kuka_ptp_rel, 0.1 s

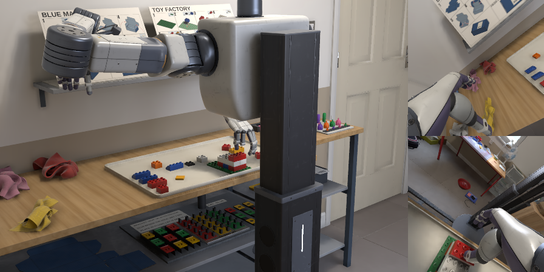R joints 59 48 -89 107 95 -95 -123, 333 -218 97, 0 0 -100, -100 -4 0, 65, tips 15 7 125, 23 87 125, 6 87 125, -10 40 66, -21 40 59. L joints 67 106 -51 137 85 -66 37, 379 381 397, 0 0 -100, -100 0 0, 96, tips 15 12 123, 21 -106 124, 4 -106 125, -13 -107 122, -28 -104 102. Torso joints 785. Base. Camera -1052 956 658, 78 -56 -27, -59 -81 -3

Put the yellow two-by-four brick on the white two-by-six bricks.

R: PTP_REL {A1 -0.08, A2 1.01, A3 1.62, A4 -3.69, A5 2.00, A6 0.99, A7 0.70}
R: GRIP(82.3)
L: PTP_REL {A1 0.02, A2 0.09, A3 -0.03, A4 0.01, A5 0.05, A6 0.07, A7 -0.06}
